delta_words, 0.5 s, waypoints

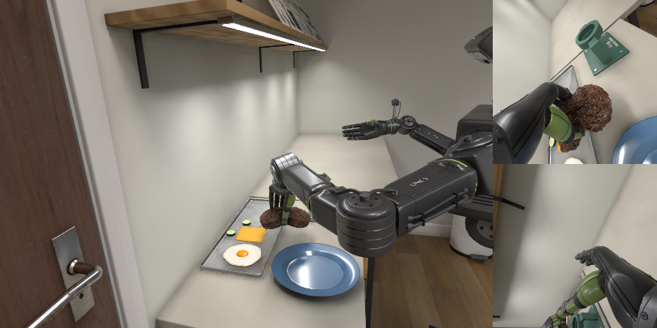R 440 265 1285, -80 -15 -58, -59 29 75, 96, tips 15 -12 123, 21 106 124, 4 106 125, -13 107 122, -28 104 102. L 88 441 859, -14 99 5, -16 3 -99, 39, tips 17 -21 124, 21 -74 125, 4 -76 125, -13 -81 122, -28 -74 110. Base. Camera 518, -2 30 96, 100 7 0

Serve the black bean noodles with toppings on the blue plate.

R near 1 L right 40 down 2 near 116 ccw 5 tipright 1 close 15t499490498i500506499m500503500r501502499l500502500
